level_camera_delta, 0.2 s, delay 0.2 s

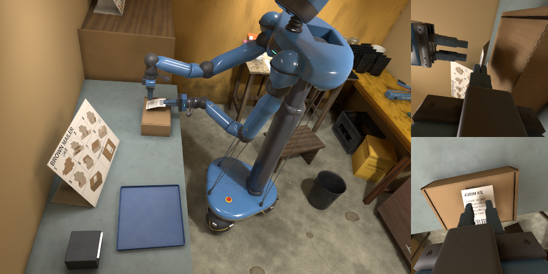R -157 1010 1338, 0 100 0, -8 0 100, 25. L -68 1048 1341, -99 9 -8, 9 100 1, 0. Base. Camera 1983, 11 69 72, 99 -16 0

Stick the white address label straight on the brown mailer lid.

R506540495 L504530500500500500504 B500500500
